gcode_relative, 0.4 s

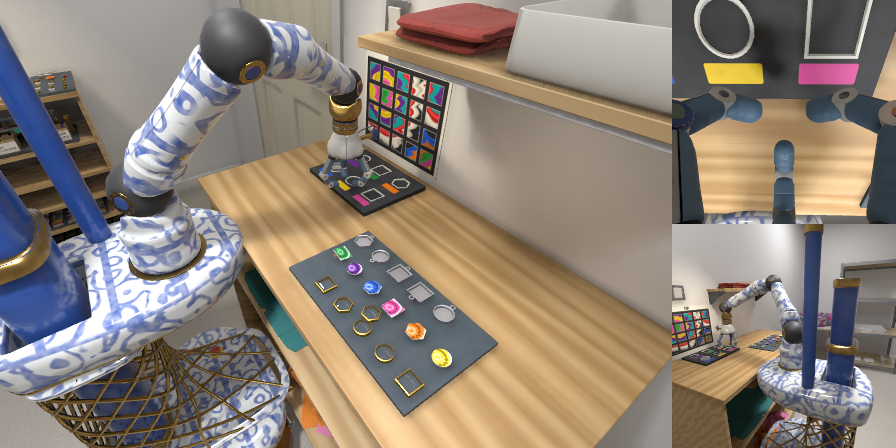R 511 -19 54, 0 2 -100, -50 -87 -2, 39, tips 0 -27 133, 24 13 133, -24 14 133. Base. Camera 65 -678 556, 42 66 -63, 84 -55 -2

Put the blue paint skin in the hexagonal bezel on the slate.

G91 G1 X-43.0 Y-94.2 Z-0.2 A0.0 B0.0 C0.0 S38.8
